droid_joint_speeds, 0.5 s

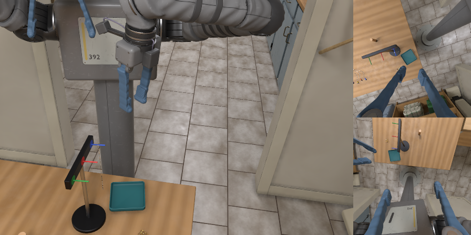R joints 138 32 -89 107 -87 127 -146, 327 -94 444, 0 0 -100, 4 -100 0, 124. L joints 115 30 -88 99 -101 119 -100, 455 73 327, -6 -9 -99, -74 67 -2, 36. Camera 1116 71 773, -79 13 -60, 11 99 6

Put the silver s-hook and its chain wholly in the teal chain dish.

[0.00, 0.00, 0.00, 0.00, 0.00, 0.00, 0.00, 0.00, -0.27, -0.16, 0.04, -0.12, -0.12, -0.23, 0.81, 0.71]
